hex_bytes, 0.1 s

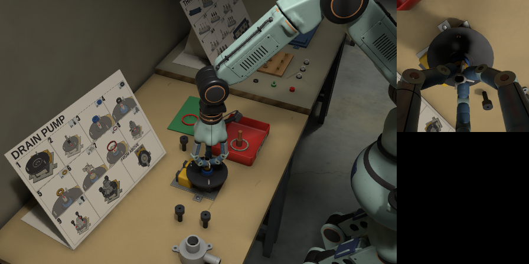R 35 871 893, -1 100 0, 6 0 -100, 14, tips 0 -17 146, 9 6 144, -15 9 145. Base. Camera 976, 0 65 76, 100 -1 0

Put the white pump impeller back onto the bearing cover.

800805818800800800FF6800800800800800800800800800800800800
